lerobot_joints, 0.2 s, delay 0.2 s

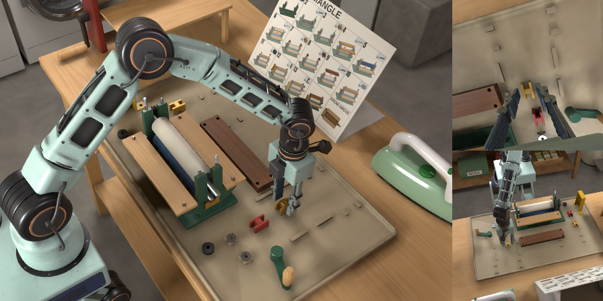R joints -6 43 -28 93 25 51 -32, 550 -131 47, 0 0 -100, 0 -100 0, 42. Torso joints 369. Base. Camera -9 -695 1112, 37 55 -75, 83 -56 0
{"j1.pos": -5.6, "j2.pos": 43.2, "j3.pos": -28.4, "j4.pos": 92.8, "j5.pos": 25.0, "j6.pos": 50.8, "j7.pos": -32.5, "grip.pos": 30, "t1.pos": 368.9, "forward.pos": 0.0, "left.pos": 0.0, "turn_left.pos": 0.0}

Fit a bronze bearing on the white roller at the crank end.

{"j1.pos": -5.5, "j2.pos": 43.2, "j3.pos": -28.3, "j4.pos": 92.7, "j5.pos": 25.1, "j6.pos": 50.8, "j7.pos": -32.5, "grip.pos": 0, "t1.pos": 368.9, "forward.pos": -0.1, "left.pos": 0.1, "turn_left.pos": 0.0}
